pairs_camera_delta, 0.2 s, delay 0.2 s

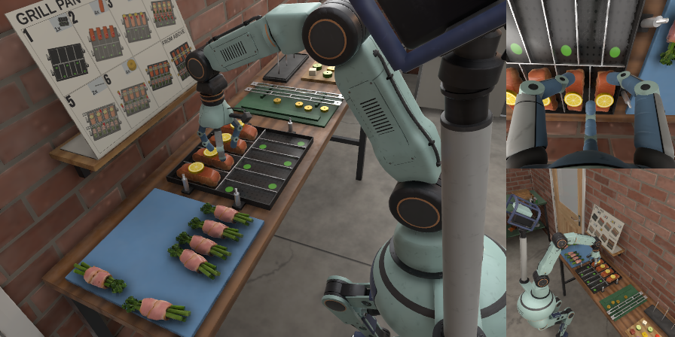R -86 -54 1039, 10 78 62, -82 42 -40, 55, tips 0 -35 147, 31 18 147, -31 18 147. Base. Camera 692, -10 -78 -62

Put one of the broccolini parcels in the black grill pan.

position x=+0 y=+0 z=+0 thumb thumb_x=+0 thumb_y=+0 thumb_z=+0 index index_x=+0 index_y=+0 index_z=+0 middle middle_x=+0 middle_y=+0 middle_z=+0 | base forward=+10 left=+55 turn_left=-1.4
